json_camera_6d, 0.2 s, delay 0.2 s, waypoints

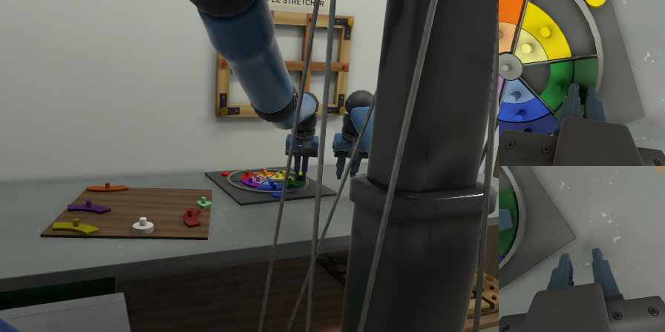R 274 22 1246, -3 79 61, 100 4 0, 28. L 156 27 1334, 0 89 45, 99 8 -15, 10. Base. Camera 409, 4 -97 -26
{"right": {"position": [0.274, 0.022, 1.246], "rotation": [0.025, -0.611, 0.791, 0.999, 0.043, 0.002], "gripper": 0.028}, "left": {"position": [0.156, 0.027, 1.334], "rotation": [0.172, -0.442, 0.881, 0.985, 0.080, -0.152], "gripper": 0.010}, "base": [0.000, 0.000, 0.000]}

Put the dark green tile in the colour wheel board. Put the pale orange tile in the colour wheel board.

{"right": {"position": [0.274, 0.021, 1.245], "rotation": [0.021, -0.614, 0.789, 0.999, 0.040, 0.004], "gripper": 0.028}, "left": {"position": [0.155, 0.033, 1.333], "rotation": [0.172, -0.442, 0.880, 0.985, 0.080, -0.152], "gripper": 0.000}, "base": [0.000, -0.001, 0.000]}
